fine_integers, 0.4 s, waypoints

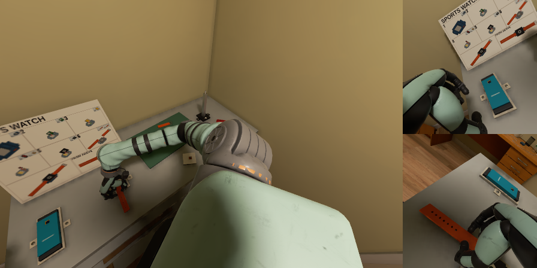R 419 -135 834, -28 -11 -95, 45 86 -23, 10, tips 15 22 91, 15 52 92, 5 38 53. L 467 146 973, -7 -24 -97, -96 28 0, 22, tips 13 -15 91, 13 -63 92, 5 -37 62. Base. Head -67 46. Camera 56 -73 1441, 23 -64 -74, -92 -39 6
41945,-13512,83376,-7220,-27863,2578,1005,1470,2247,9138,1470,5229,9217,534,3795,5305,46705,14622,97252,17649,-23490,2219,2227,1312,-1527,9051,1343,-6341,9157,515,-3687,6215,0,0,0,-11691,8042

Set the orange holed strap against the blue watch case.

41902,-13445,82789,-7235,-27928,2511,0,1424,2660,8868,1606,4515,8888,536,3801,5303,46700,14590,97231,17647,-23491,2212,2263,1325,-1459,9045,1335,-6345,9151,516,-3687,6226,-4,0,-1,-11667,8035
